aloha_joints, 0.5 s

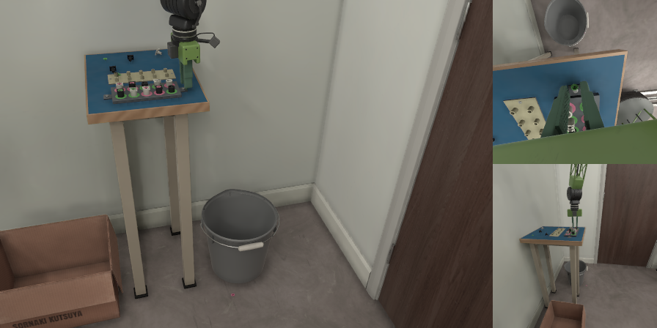R joints 10 65 89 0 27 28, 935 -153 812, -1 0 -100, -61 -79 0, 20. Torso joints 816. Camera -46 -848 1401, 73 37 -58, 47 -88 4
[0.173, 1.133, 1.550, 0.000, 0.463, 0.481, 0.19, 0.816]

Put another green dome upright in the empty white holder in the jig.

[0.173, 1.145, 1.545, 0.000, 0.457, 0.480, 0.19, 0.816]
